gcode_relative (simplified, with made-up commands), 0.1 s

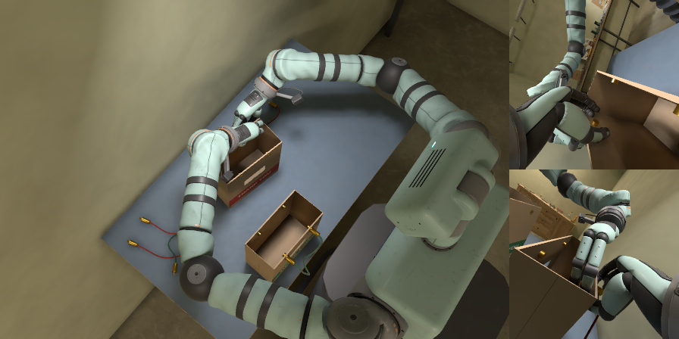R 552 -52 164, -6 42 -91, 32 87 38, 0, tips 9 30 89, 15 48 92, 5 38 52. L 530 -49 172, 23 -31 -92, 39 90 -21, 31, tips 13 -18 105, 18 -61 106, 3 -62 105. Base. Camera 172 406 1310, 23 -31 -92, -80 -60 0

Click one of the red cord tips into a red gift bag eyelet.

T1 G91 G1 X1.0 Y0.3 Z0.4 A0.0 B0.1 C1.1 S0.0
T2 G91 G1 X-1.5 Y0.3 Z0.4 A0.0 B0.0 C0.9 S39.9
